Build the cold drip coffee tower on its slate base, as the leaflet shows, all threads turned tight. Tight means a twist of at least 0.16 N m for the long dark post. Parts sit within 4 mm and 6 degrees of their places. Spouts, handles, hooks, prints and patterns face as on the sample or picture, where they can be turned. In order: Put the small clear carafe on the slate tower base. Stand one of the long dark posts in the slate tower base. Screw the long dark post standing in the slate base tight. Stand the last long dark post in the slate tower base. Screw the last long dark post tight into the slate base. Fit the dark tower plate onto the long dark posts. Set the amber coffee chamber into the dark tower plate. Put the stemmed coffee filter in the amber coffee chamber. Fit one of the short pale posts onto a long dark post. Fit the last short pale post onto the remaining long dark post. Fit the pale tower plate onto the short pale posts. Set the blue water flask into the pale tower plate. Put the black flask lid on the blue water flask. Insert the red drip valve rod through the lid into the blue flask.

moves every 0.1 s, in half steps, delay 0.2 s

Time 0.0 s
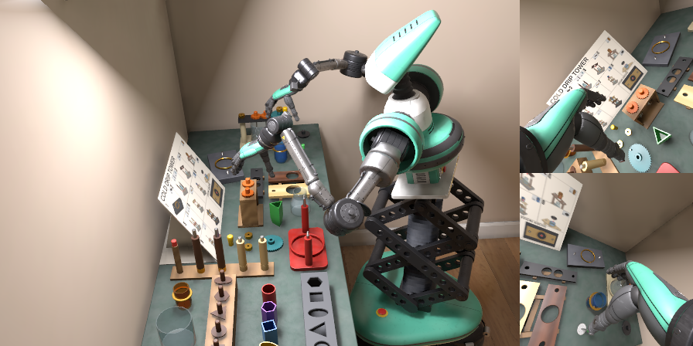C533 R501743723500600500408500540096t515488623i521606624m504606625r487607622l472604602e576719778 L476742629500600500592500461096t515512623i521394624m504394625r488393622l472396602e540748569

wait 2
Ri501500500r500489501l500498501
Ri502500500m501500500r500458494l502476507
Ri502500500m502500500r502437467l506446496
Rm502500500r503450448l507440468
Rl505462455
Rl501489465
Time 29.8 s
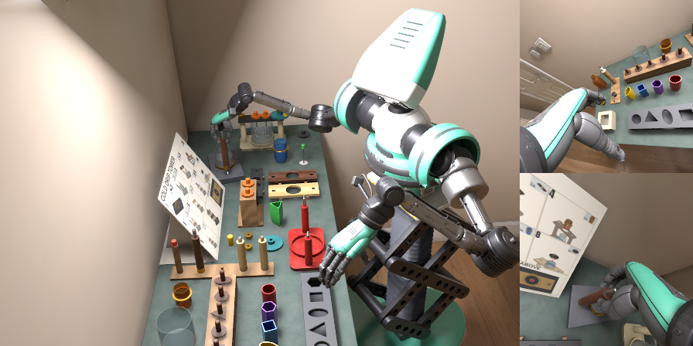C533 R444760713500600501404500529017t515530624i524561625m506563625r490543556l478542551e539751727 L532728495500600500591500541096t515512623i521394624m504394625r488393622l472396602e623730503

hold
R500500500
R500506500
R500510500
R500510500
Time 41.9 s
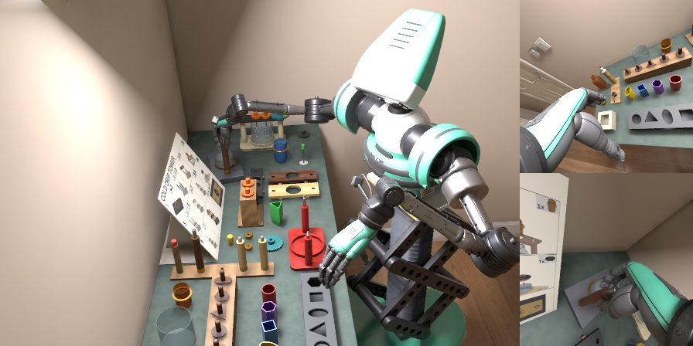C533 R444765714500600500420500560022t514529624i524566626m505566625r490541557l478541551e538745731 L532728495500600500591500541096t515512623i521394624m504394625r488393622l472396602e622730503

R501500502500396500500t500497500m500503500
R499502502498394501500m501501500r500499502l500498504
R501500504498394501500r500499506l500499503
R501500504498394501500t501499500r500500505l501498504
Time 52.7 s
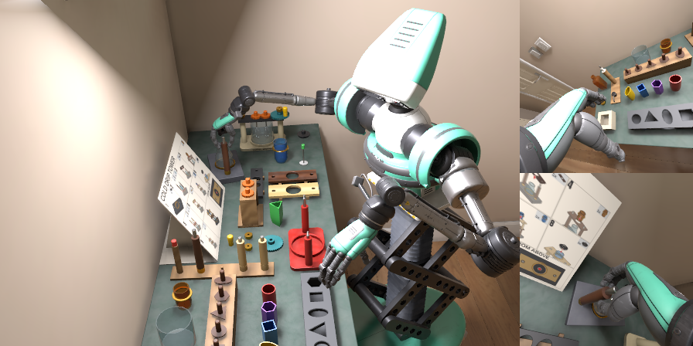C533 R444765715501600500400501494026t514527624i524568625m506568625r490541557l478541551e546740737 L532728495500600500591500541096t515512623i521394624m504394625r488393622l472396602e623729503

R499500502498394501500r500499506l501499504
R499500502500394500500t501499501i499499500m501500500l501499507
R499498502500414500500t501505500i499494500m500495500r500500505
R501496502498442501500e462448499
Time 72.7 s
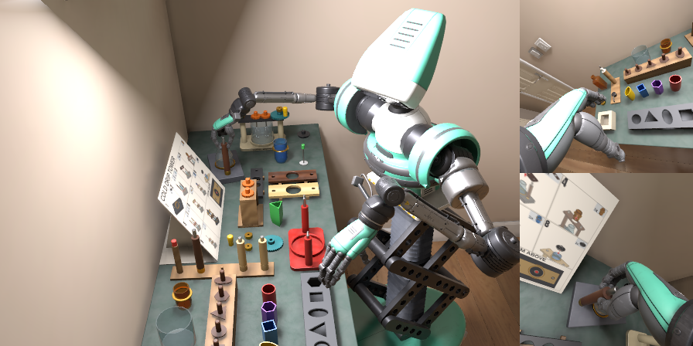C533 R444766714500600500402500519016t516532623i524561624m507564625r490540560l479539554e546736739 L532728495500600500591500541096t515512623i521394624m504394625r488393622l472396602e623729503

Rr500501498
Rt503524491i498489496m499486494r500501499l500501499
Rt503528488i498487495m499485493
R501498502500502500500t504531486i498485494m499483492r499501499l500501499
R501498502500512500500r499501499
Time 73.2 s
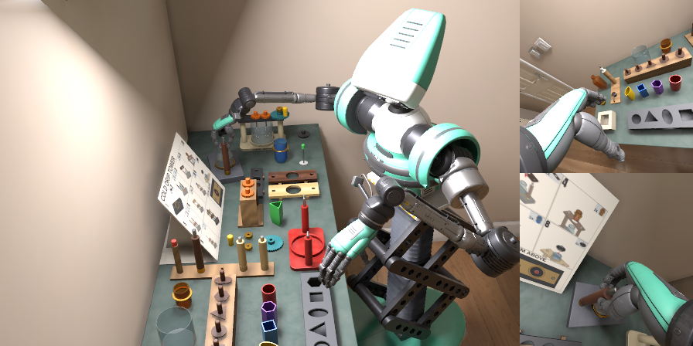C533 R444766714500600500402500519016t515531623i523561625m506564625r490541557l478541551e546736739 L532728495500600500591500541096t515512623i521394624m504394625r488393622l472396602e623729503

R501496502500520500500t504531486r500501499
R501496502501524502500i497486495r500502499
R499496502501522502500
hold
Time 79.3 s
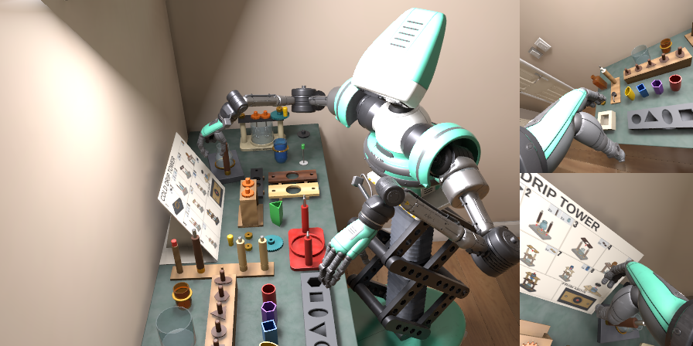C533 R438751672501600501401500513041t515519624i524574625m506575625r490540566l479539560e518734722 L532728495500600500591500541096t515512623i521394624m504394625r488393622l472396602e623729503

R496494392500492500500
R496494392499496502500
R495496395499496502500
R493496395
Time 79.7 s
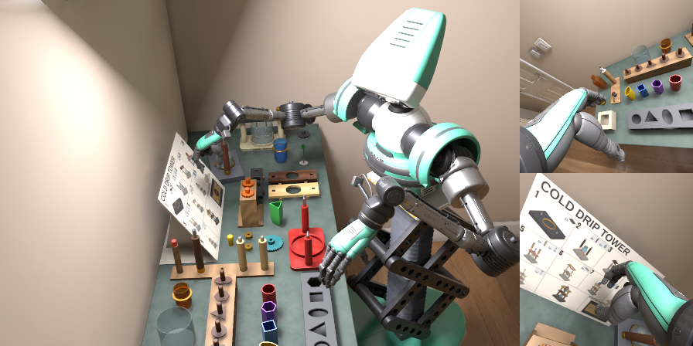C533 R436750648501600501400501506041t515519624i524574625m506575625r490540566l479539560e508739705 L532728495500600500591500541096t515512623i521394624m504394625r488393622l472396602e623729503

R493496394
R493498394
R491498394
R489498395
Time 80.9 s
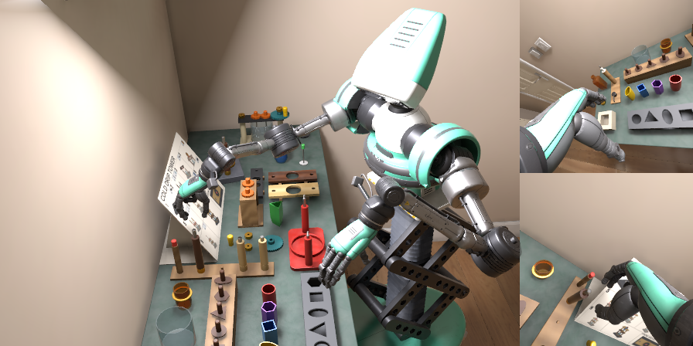C533 R430751583500600501400500504041t515519624i524574625m506575625r490540566l479539560e500728649 L532728495500600500591500541096t515512623i521394624m504394625r488393622l472396602e623729503

hold
hold
hold
hold
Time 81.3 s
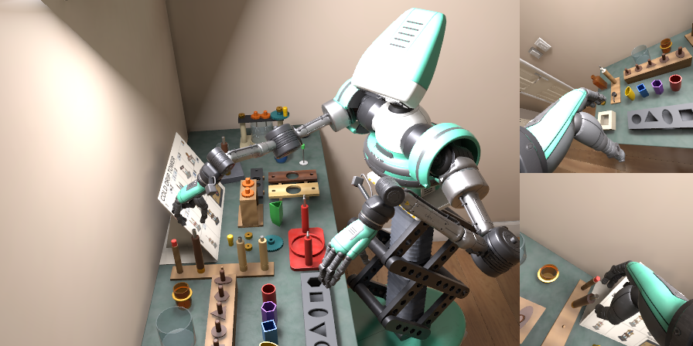C533 R429751581500600500400500504041t515519624i524574625m506575625r490540566l479539560e500727648 L532728495500600500591500541096t515512623i521394624m504394625r488393622l472396602e623729503

hold
hold
R500500500
hold
R500500500
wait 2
R500516500
R500532500
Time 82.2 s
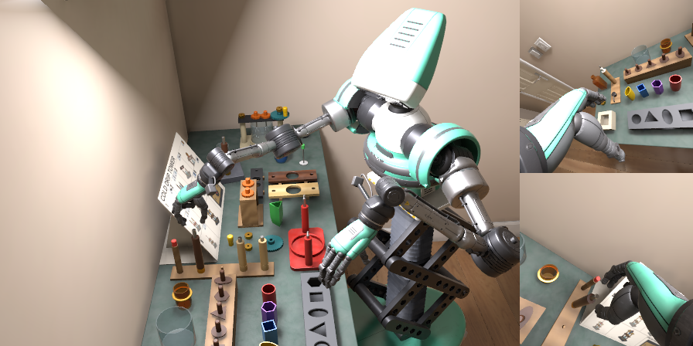C533 R429751581500600500400500504041t515519624i524574625m506575625r490540566l479539560e500727648 L532728495500600500591500541096t515512623i521394624m504394625r488393622l472396602e623729503

R502544499
R500546500
R501550502
R501546502t500502500i500498500m500497500
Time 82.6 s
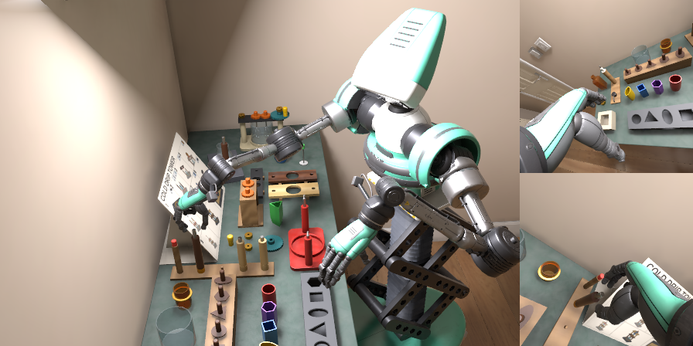C533 R429760580500600500400500504041t515519624i524574625m506575625r490540566l479539560e501732649 L532728495500600500591500541096t515512623i521394624m504394625r488393622l472396602e623729503

R502540499i499500500m500499500r500500499
R500532500t501508499i499497500m500497499r500501498l500500498
R500518500t500499500i500501500m500500501r500501500l501500500
Rt500504500i500498500m500497500r500500499l500500499
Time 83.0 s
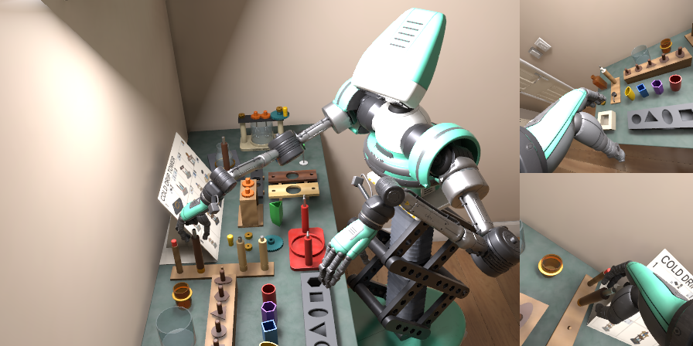C533 R429768580500600500400500504038t515520624i523573625m506573625r490540566l479539560e502735649 L532728495500600500591500541096t515512623i521394624m504394625r488393622l472396602e623729503

R500498500t500498501i501499500m500500501r500500501l500500501
Rt500503500i500499500m500498499r500499500l500500499
Rt500500501m500498500r500500501l500500501
Rt500506501i500494501m500494500
Rt500509500i500490500m500493500
Rt500505500i500490500m500495500
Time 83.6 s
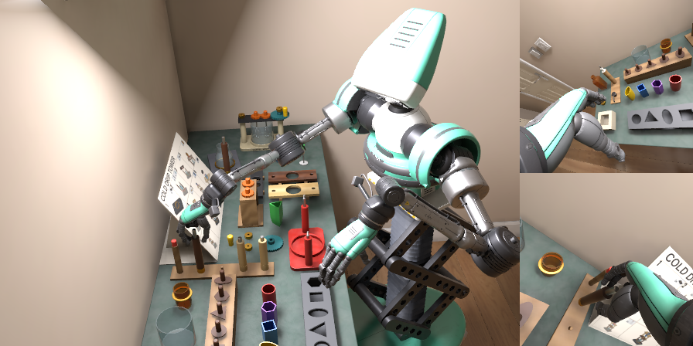C533 R429770580500600500400500504032t515524624i524572625m506570625r490540566l479539559e503736649 L532728495500600500591500541096t515512623i521394624m504394625r488393622l472396602e623729503

Rt500505500m500495500
Rt500505498i500499499m500498499r500500499l501500499
Rt501513496i499497499m500496498r500500497l501500497
Rt502518494i499494498m500493497
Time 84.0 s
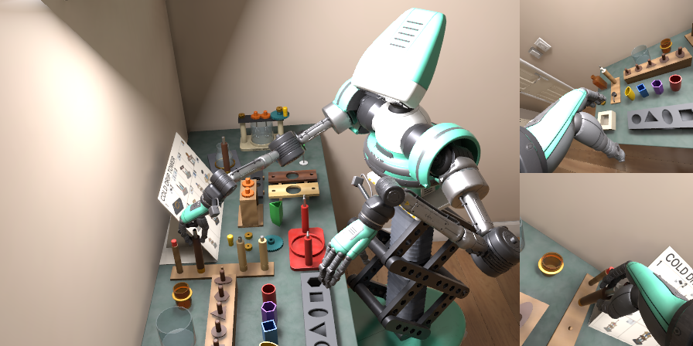C533 R429770580500600500400500504020t515528625i524563626m506564626r490540566l478539560e503736649 L532728495500600500591500541096t515512623i521394624m504394625r488393622l472396602e623729503

Rt501516495m500492497r500500497l501500497
Ri499491497m499491496r500500497l501500497
Rr500500497
Rr500500497l500500498
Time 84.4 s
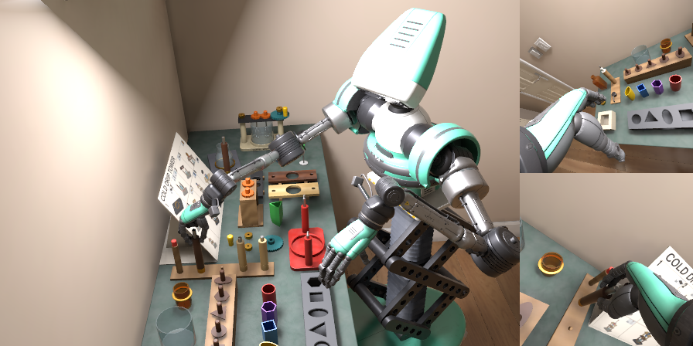C533 R429770581500600500400500504018t516531624i524564625m507564625r490540563l479539556e503736649 L532728495500600500591500541096t515512623i521394624m504394625r488393622l472396602e623729503

Rt501516495i498493498r500500497l500500498
hold
Rm500492497r500501498l500501498
R502496499
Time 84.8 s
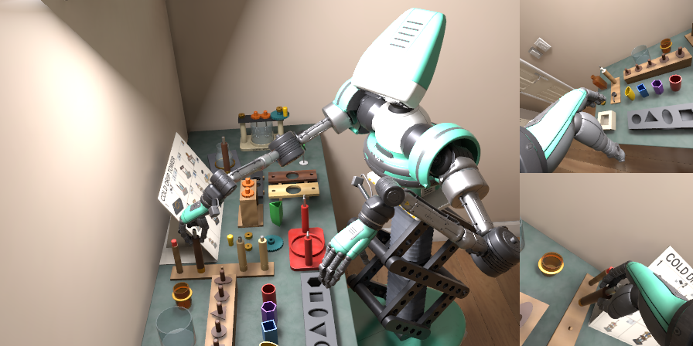C533 R429770580500600500400500504017t515531624i524563625m505564625r491540559l479539553e503736649 L532728495500600500591500541096t515512623i521394624m504394625r488393622l472396602e623729503

hold
Ri499492498r499501499l500501499
hold
hold
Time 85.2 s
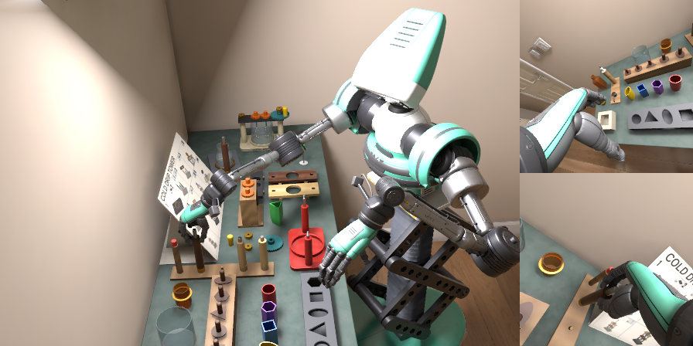C533 R429770580500600500400500504017t515531624i523563625m505564625r491541558l479540552e503736649 L532728495500600500591500541096t515512623i521394624m504394625r488393622l472396602e623729503

R500478500r500501499l500501499
R501454502
R501426504e486466502
R503406510
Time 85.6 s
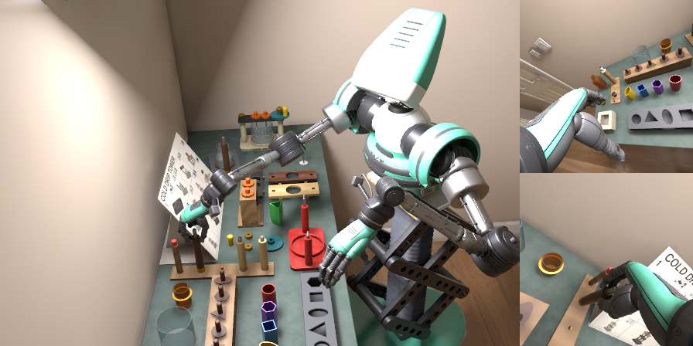C533 R429767580500600500400500504017t515531624i524563625m506564625r490542556l478542551e502734649 L532728495500600500591500541096t515512623i521394624m504394625r488393622l472396602e623729503

R506394519500498500500
R511396534
R514408554
R516422574
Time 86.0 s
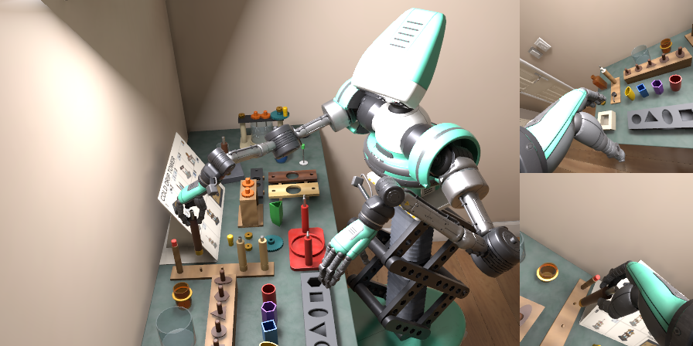C533 R430747583500600500400500504017t515531624i524563625m506564625r490542556l478542551e499727652 L532728495500600500591500541096t515512623i521394624m504394625r488393622l472396602e623729503

R517442591
R516460602
R514476609e496516589
R513488611501498498500e501516594
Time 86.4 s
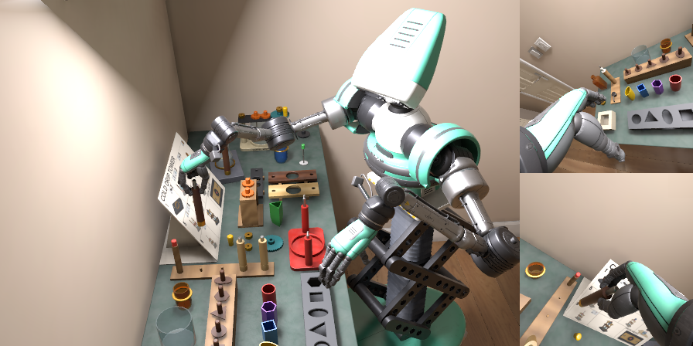C533 R434732600499600500400499503017t515531624i524563625m506564625r490542556l478542551e496727665 L532728495500600500591500541096t515512623i521394624m504394625r488393622l472396602e623729503

R512496614
R508500615
R505502613499502498500
R503504612
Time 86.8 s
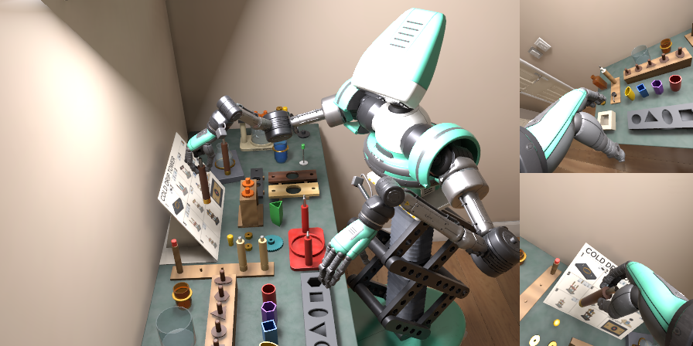C533 R437729624500600500400500502017t515531624i524563625m506564625r490542556l478542551e498731685 L532728495500600500591500541096t515512623i521394624m504394625r488393622l472396602e623729503

R500506611502502499500
R498506611502502499500
R497506612502504499500
R495504612e541490579
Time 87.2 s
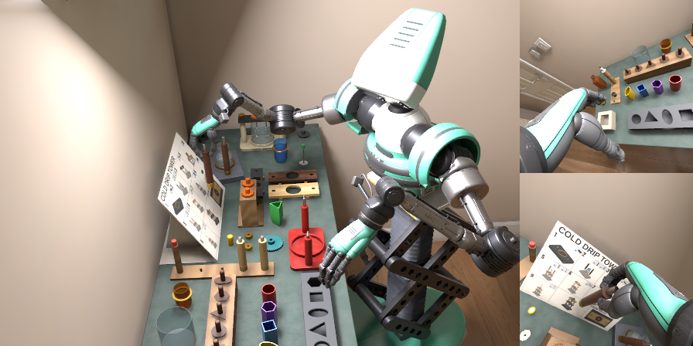C533 R437730645500600500400500504017t515531624i524563625m506564625r490542556l478542551e502733699 L532728495500600500591500541096t515512623i521394624m504394625r488393622l472396602e623729503

R492504611500504500500
R492504611
R490502612500504500500
R488502610502506499500
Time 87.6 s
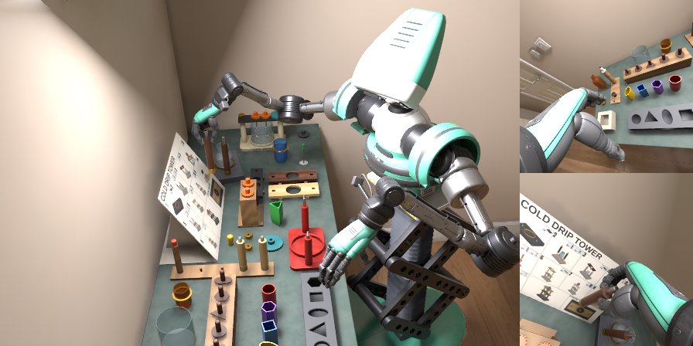C533 R435732672500600500400500506017t515531624i524563625m506564625r490542556l478542551e514731719 L532728495500600500591500541096t515512623i521394624m504394625r488393622l472396602e623729503

R488502610502508499500
R488502610500508500500
R488500610500508500500
R488500610502508499500
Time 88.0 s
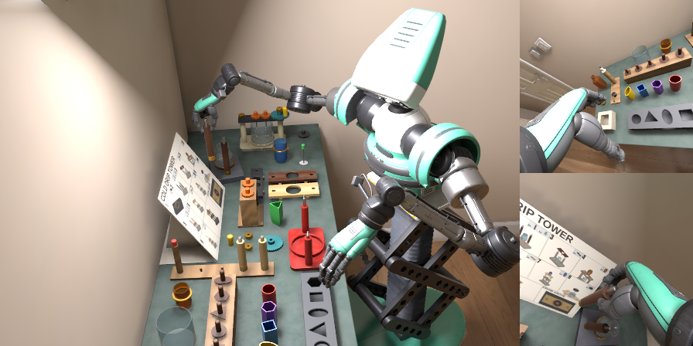C533 R433733696500600500401500511017t515531624i524563625m506564625r490542556l478542551e522727729 L532728495500600500591500541096t515512623i521394624m504394625r488393622l472396602e623729503

R488502610502510499500
R490504610500512500500
R493508609500514500500
R497514607502516501500
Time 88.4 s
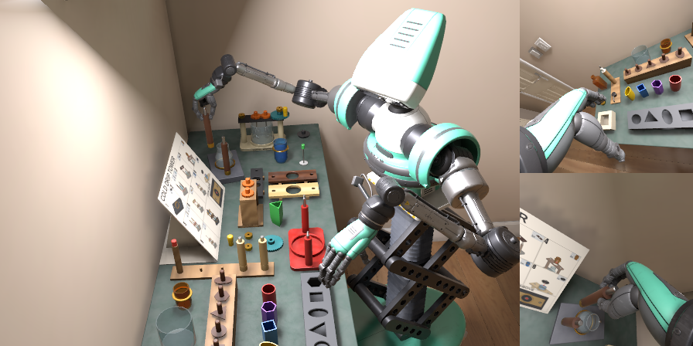C533 R430733720500600500402500517017t515531624i524563625m506564625r490542556l478542551e526727732 L532728495500600500591500541096t515512623i521394624m504394625r488393622l472396602e623729503

R506528603502520501500
R515544596502522499500
R521564577502524499500
R527578554502524499500
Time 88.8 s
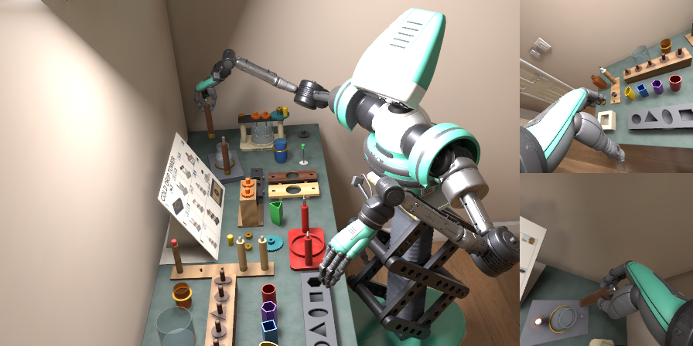C533 R430737740500600500404500528017t515531624i524563625m506564625r490542556l478542551e528728733 L532728495500600500591500541096t515512623i521394624m504394625r488393622l472396602e623729503

R521572529502520499500
R512554511502514499500
R504528501
hold
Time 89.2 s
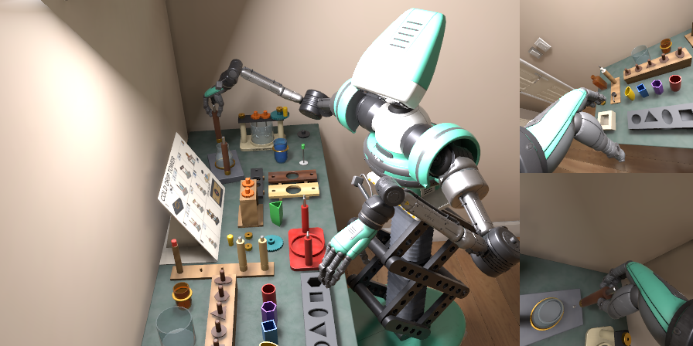C533 R435753753500600500410500544017t515531624i524563625m506564625r490542556l478542551e533740731 L532728495500600500591500541096t515512623i521394624m504394625r488393622l472396602e623729503

hold
hold
hold
hold
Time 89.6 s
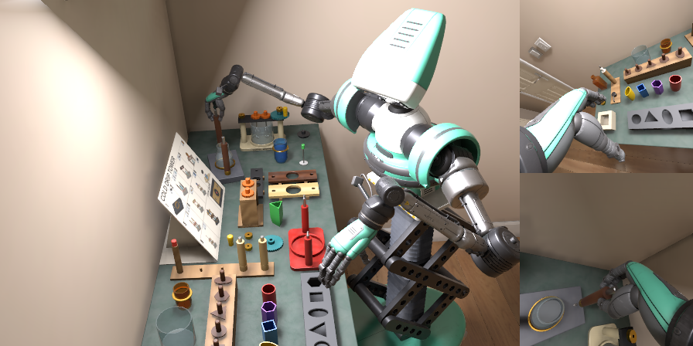C533 R435755753500600501411500546017t515531624i524563625m506564625r490542556l478542551e534741731 L532728495500600500591500541096t515512623i521394624m504394625r488393622l472396602e623729503

hold
Rt502515496i499491497r500501500
R502500499498500501500
R505508494497500503500
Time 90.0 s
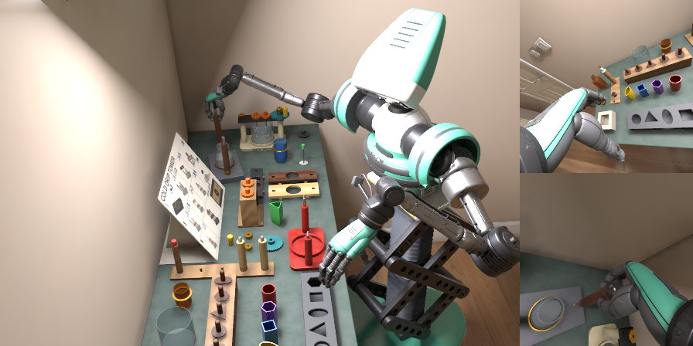C533 R435755753500600501411500546017t515531624i524563625m506564625r490542556l478542551e534741731 L532728495500600500591500541096t515512623i521394624m504394625r488393622l472396602e623729503

R505516490495500504500
R505520490495500504500
R505518494
R503510497498500501500
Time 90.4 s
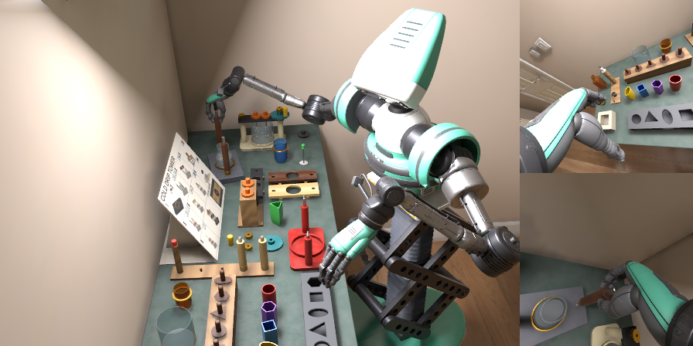C533 R436757752499600498411500546017t515531624i524562625m506564625r490543556l478542551e535743730 L532728495500600500591500541096t515512623i521394624m504394625r488393622l472396602e623729503

hold
hold
hold
R500502500
